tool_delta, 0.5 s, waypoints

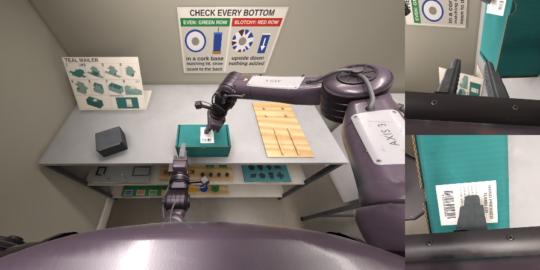R 21 583 436, -31 95 0, 0 0 100, 0. L -76 542 313, 1 17 98, 0 98 -17, 33. Base. Head 0 54. Camera 705, 0 82 58, 100 0 0

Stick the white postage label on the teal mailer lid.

R503495494500500500501 L411483495500500500528 B500500500
